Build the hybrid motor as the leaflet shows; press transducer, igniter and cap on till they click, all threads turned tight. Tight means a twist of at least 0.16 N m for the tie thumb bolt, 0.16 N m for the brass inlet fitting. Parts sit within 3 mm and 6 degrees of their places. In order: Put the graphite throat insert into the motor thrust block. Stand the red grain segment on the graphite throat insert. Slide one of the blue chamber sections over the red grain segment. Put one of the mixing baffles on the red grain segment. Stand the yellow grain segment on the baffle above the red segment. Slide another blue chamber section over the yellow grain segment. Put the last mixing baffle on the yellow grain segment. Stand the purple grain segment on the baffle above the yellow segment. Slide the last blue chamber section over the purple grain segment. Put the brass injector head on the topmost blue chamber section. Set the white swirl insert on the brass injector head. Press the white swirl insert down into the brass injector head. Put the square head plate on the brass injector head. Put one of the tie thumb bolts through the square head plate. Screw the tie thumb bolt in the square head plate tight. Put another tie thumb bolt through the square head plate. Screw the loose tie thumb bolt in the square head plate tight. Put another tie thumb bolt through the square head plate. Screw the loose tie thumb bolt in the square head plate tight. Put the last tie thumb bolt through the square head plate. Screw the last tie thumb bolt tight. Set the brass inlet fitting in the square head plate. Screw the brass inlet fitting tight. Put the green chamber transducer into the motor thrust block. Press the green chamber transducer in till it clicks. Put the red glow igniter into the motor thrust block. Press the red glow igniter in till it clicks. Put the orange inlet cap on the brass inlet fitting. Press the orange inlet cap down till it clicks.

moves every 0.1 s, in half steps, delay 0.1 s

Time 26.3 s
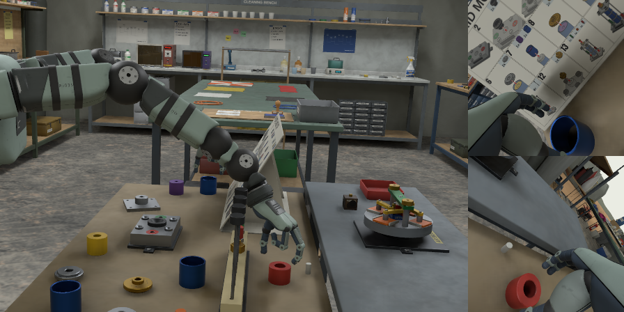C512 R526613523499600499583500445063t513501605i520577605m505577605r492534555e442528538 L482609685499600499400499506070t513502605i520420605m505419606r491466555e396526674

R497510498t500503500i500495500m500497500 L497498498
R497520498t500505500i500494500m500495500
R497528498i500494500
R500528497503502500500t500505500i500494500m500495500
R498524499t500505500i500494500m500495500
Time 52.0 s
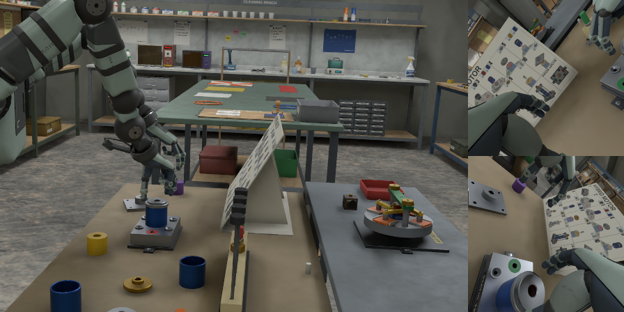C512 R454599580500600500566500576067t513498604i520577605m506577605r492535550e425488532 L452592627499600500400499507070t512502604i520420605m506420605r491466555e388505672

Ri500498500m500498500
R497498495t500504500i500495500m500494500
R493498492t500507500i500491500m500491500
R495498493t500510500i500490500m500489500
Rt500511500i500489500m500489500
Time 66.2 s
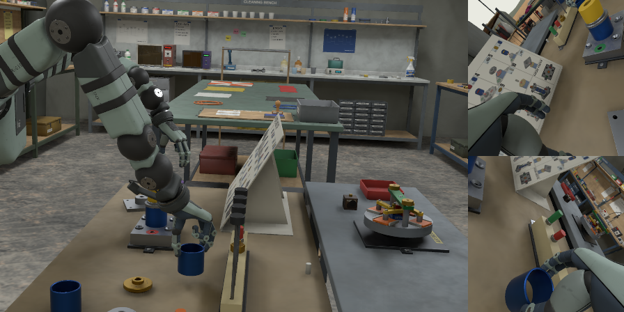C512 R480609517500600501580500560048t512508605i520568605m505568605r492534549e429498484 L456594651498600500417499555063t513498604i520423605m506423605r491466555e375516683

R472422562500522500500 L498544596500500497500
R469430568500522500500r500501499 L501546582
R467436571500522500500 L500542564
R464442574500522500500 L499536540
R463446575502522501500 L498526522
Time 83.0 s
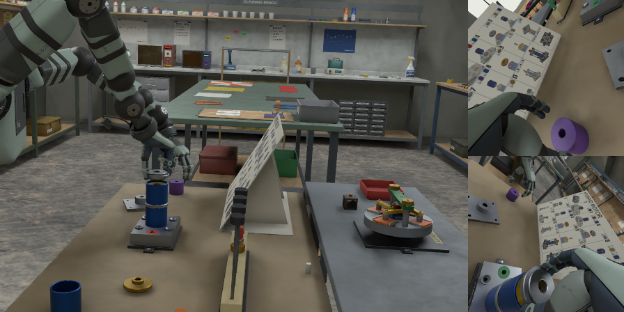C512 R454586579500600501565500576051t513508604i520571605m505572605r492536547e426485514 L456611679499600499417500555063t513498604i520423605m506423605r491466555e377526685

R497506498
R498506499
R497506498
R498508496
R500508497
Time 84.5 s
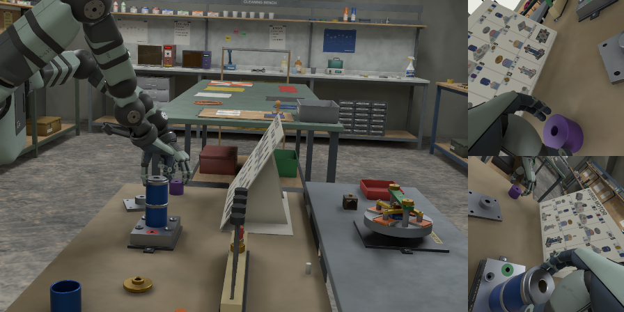C512 R454590579499600500565501576054t513506604i520572605m505573605r492536547e428487516 L456615679499600499417500556054t513494604i520427605m505428605r491466555e379528684

R497472498500486500500t500497500i500503500m500503500 Lt500495500i500505500m500505500
R497450495500474500500t500493500i500507500m500507500r500499502 Lt500496500i500505500m500505500
R495434478500468500500t500491500i500509500m500509500r500498505 Lt500496500i500505500m500505500
R489432456502466501500m500506500r500498506 Lt500497500i500501500m500501500
R480456425502466501500t500497500r500499505 Lt500490499i500503500m500503499r500500499
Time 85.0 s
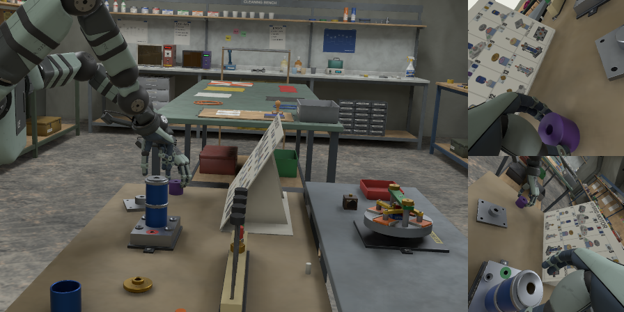C512 R453581578499600499553501585067t513500604i520579605m505580605r492535549e424484508 L456618679499600499417500556042t513489605i520434605m505434606r491466555e380529684

R473488402500468500500r500500504 L500498497t501484498i499505499m500506498r500500497
R470510392500468500500r500500502e479526391 Lt501484498i499507499m500507498
R471518395500466500500 Lt501483497i499509499m500509498
R471522395500466500500 Lr500500498
R471524395500466500500 Lr500500498
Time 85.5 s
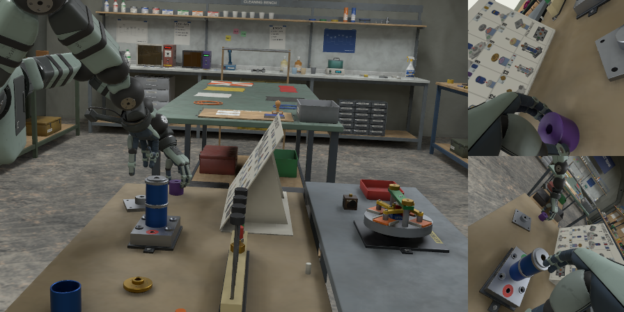C512 R447577554499600500525500597073t513496604i520582605m505582605r492534555e416486480 L456618679499600499417499556040t513487605i520434605m505434605r491466552e380530684

R471526395500466500500 Lr500500498
R470528397498466499500
R470530397498468499500 Lr500499498
R471532398499468502500 L497494498
R471534398499466502500 L497476490
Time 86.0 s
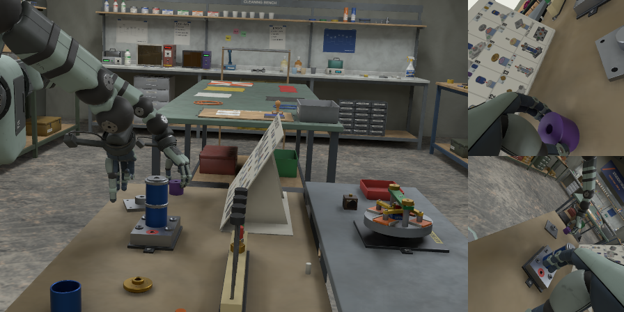C512 R439585528500600501494499600073t513496604i520582605m505582605r492534555e404495461 L456618679499600499417499556040t513487605i520434606m505435605r491466550e380530684

R471536398498466499500 L499454479r500499498
R471538401498466499500e505476522 L499438450
R471542401498466499500e530462549 L498432422
R473544402498466499500e551470558 L498436406
R474546408500466500500e563490555 L499442402
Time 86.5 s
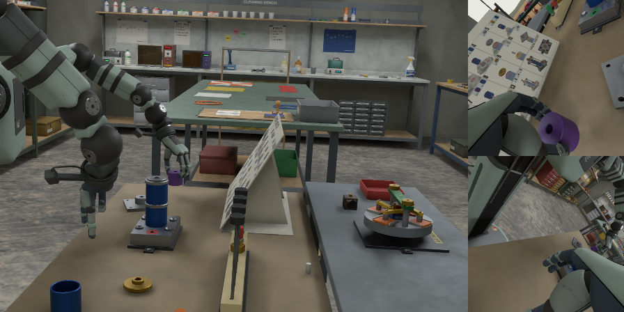C512 R431595502500600501464499593073t513496604i520582605m505582605r492534555e402491462 L456607669499600500417499556040t513487605i520434606m505435605r491464547e376522684

R478546421500466500500e566510545 L498446399
R481546437500468500500e559524529 L498450396
R487538459500470500500 L496450395
R492530478500474500500 L496452395e523470480
R496516492498484499500 L495456397
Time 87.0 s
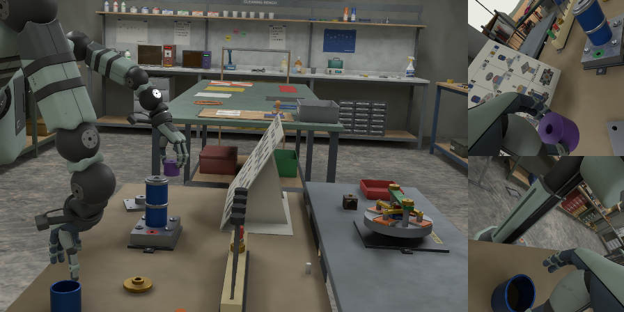C512 R426607483499600501439498579073t513496604i520582605m505582605r492534555e417494472 L455593643499600500417499556040t513487605i520434606m505435605r491464547e377513681

L496458395
L498458393
L496458392
L496462392
L496466392e548468439
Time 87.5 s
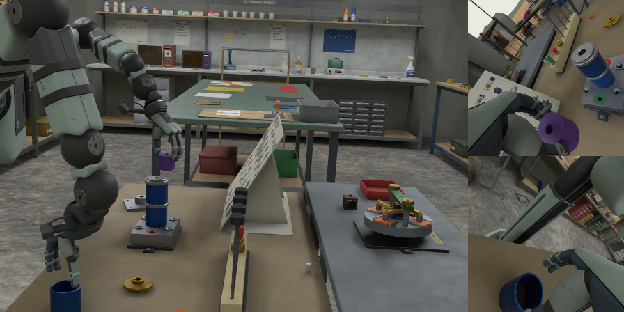C512 R425609482500600501433499574073t513496604i520582605m505582605r492534555e420495473 L454582615499600501417499556040t513487605i520434606m505435605r491464547e387503671

L496470392e549472435
L496474392
L496482402
L496492418
L497504446
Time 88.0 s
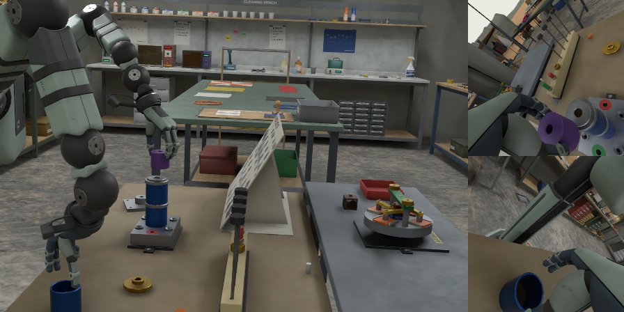C512 R426609482500600501433499575073t513496604i520582605m505582605r492534555e420495473 L453575587499600501417498556040t513487605i520434606m505435605r491464547e399495653

L497514472
L497512490
hold
hold
hold
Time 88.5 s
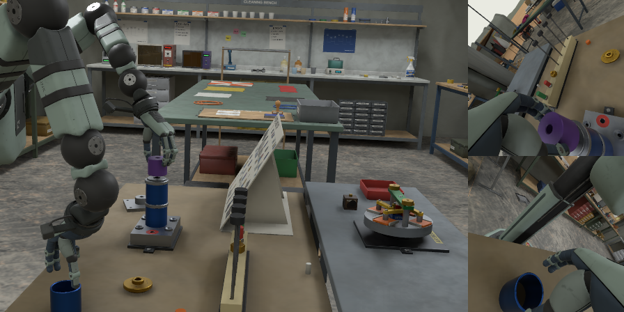C512 R426609482500600501433499575073t513496604i520582605m505582605r492534555e420495473 L453577578499600500417499556040t513487605i520434606m505435605r491464547e403495646

hold
hold
R498498503 L496498505
R496498505 L497500508
hold
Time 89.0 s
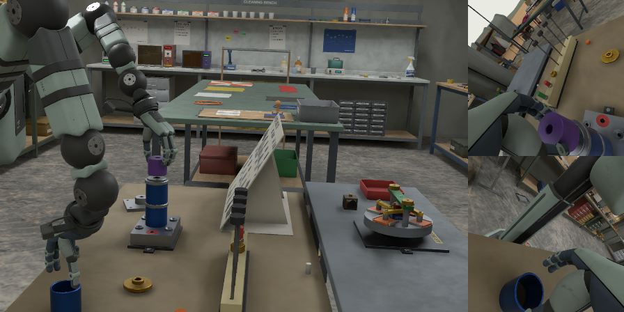C512 R425609482500600501433499575073t513496604i520582605m505582605r492534555e420495473 L453577579499600500417499556040t513487605i520434606m505435605r491464547e403495646

hold
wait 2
L496504502499500502500
L496508502
L498508503
L498506503
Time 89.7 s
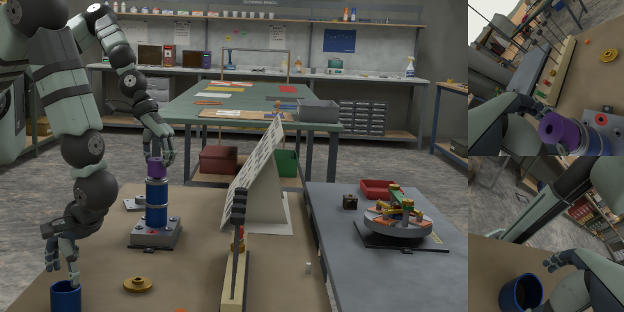C512 R425609482500600501433499575073t513496604i520582605m505582605r492534555e420495474 L453578579498600500417498556040t513487605i520434606m505435605r491464547e403495647

L497506500
L497504500
hold
hold
R502508501t500503500i500497500m500497500 Lt501490499i499506499m500505499
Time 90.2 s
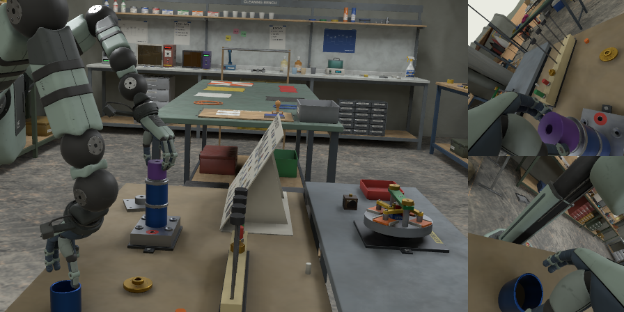C512 R425609482500600501433499575073t513496604i520582605m505582605r492534555e420495474 L453580579498600500417498556040t513487605i520434606m505435605r491464547e404496647

R502518501t500506500i500494500m500495500 Lt500498500i500501500m500501500
R502524501m500495500 L499498502t500501500i500499500m500499500
R500522500t499505500i500494500m500495500
R499518502t499505500i500494500m500495500 L496498502t500501500i500499500m500499500
R496512502t500505500i500494500m500495500 L496492502i500499500m500499500
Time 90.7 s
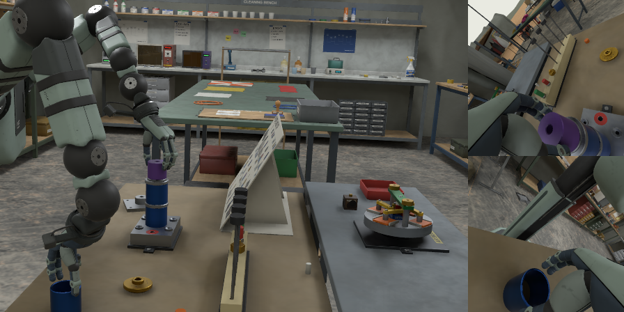C512 R426614482500600501433499575062t513502604i520576605m505577605r492534555e422499473 L453580579498600500417498556043t513489605i520433606m505433606r491464547e404496647

R499506502t500505500i500494500m500495500 L496474502t500504500i500495500m500496500
Rt500505500i500495500m500495500 L497452508t500507500i500493500m500492500r500501503
R497498500t500505500i500495500m500495500 L495440535t500508500i500492500m500491500r500502505
Rt500499500i499500500m500495500 L496442566r500502506e451490556
Rt500504500i499498500m500499500 L496458592498500499500r500501505
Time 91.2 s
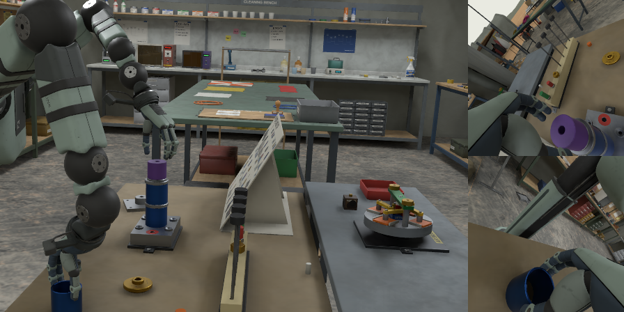C512 R426616482500600501433499575050t512507604i520569605m505570605r492534555e423501472 L453573580498600500417498556054t513494605i520427606m505428606r491465549e399492649

Rt501510500i499496500m500497500r500500499 L496476602
Rt501517499i500493500m500495499r500500497 L496492604r500500502
L495504603
Rt501515498i500491499m500493498 L496514602501502498500
Ri499491499m500492498r500500498 L496526599
